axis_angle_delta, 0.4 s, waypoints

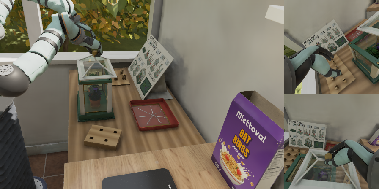R 533 173 340, -6 59 -80, 100 -3 -9, 15, tips 13 27 106, 19 56 107, 3 51 107. L 446 443 284, 5 -23 -97, -97 -25 1, 44, tips 13 -11 105, 18 -67 106, 4 -68 105. Base. Camera 696 -737 712, 6 84 -53, 100 -2 9

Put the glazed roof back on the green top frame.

right position: -1.7 6.4 -0.8; rotation: 0.78 -0.63 0.00 0.4; gripper: 0.0; thumb: 0.2 1.7 -0.5; index: -0.1 -1.0 -0.2; middle: 0.1 -0.8 -0.4
left position: 0.0 0.0 0.0; rotation: -0.90 -0.39 -0.18 0.1; gripper: 4.4; thumb: 0.0 0.0 0.0; index: 0.0 0.0 0.0; middle: 0.0 0.1 0.0
base: 0.0 0.0 0.0
